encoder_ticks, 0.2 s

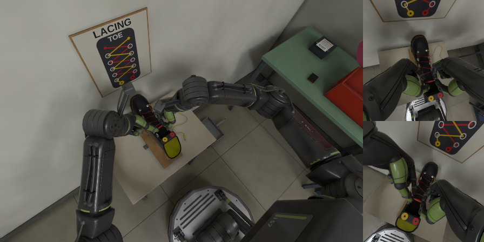R joints 76 21 -65 90 65 -89 70, 518 -6 202, -30 28 -91, 95 0 -31, 0, tips 18 39 107, 19 51 109, 7 44 67, -10 42 60, -22 41 54. L joints 68 22 -47 78 78 -94 68, 526 33 218, -50 -59 -64, -79 1 62, 5, tips 15 -32 125, 16 -61 125, 7 -44 74, -10 -40 66, -21 -39 59. Torso joints 236. Base. Camera 314 154 800, 27 -34 -90, -62 -78 11
2917,2288,1311,3077,2788,1035,2841,0,18,39,107,19,51,109,7,44,67,-10,42,60,-22,41,54,2822,2296,1513,2940,2933,980,2824,5,15,-32,125,16,-61,125,7,-44,74,-10,-40,66,-21,-39,59,236,0,0,2048

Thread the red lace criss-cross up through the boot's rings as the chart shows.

2917,2289,1311,3077,2788,1035,2841,0,18,42,106,19,48,106,7,44,67,-10,42,60,-21,41,54,2789,2305,1534,2960,2943,1013,2827,6,15,-32,125,15,-60,125,7,-44,74,-10,-40,65,-21,-39,59,236,0,0,2048
